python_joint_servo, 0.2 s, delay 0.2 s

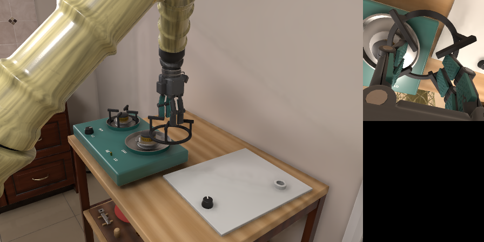R joints 138 17 32 98 -40 -58 59, 760 -108 200, -1 -1 -100, -32 -95 1, 61. Torso joints 648. Camera 19 -689 602, 74 53 -40, 60 -80 3
arm.servo_j([2.414, 0.298, 0.553, 1.712, -0.698, -1.008, 1.025])
arm.gripper.move(0.061)
torso.move(0.648)

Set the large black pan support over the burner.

arm.servo_j([2.382, 0.186, 0.618, 1.689, -0.666, -0.982, 1.099])
arm.gripper.move(0.047)
